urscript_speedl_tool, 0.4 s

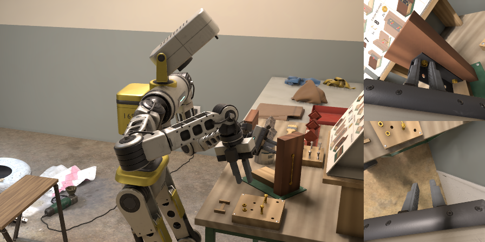R 184 614 1213, 30 95 -7, 85 -30 -43, 24. L 373 681 1583, 83 21 -52, -40 87 -29, 18. Base. Camera 1667, 0 33 94, 100 0 0

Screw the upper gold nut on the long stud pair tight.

speedl(in_tool([0.000, 0.000, 0.000, 0.00, 0.00, 0.00]), a=5) # right
rq_move(199) # right
speedl(in_tool([-0.003, 0.001, 0.001, 0.53, 0.00, 1.10]), a=5) # left
rq_move(236) # left
set_base([0.000, 0.000, 0.000])
